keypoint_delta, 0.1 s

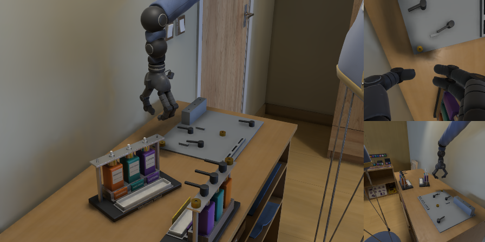R -85 684 1474, 0 100 0, 72 0 -70, 38, tips 0 -31 159, 15 29 160, -15 30 160. Base. Camera 841, 0 43 90, 100 -1 0

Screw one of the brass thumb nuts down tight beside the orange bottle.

R507541527497499504505500498t500500500i500500500m500500500 B500500500
